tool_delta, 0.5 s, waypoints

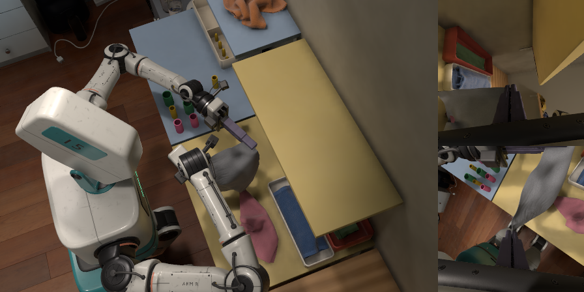R -199 1250 574, -20 93 32, 65 37 -66, 2. L -9 1266 670, 71 16 -69, 8 -99 -15, 2. Base. Camera 1515, -8 88 47, 100 9 0

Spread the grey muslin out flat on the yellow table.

R499501499500500500499 L499501501500500500498 B500500500
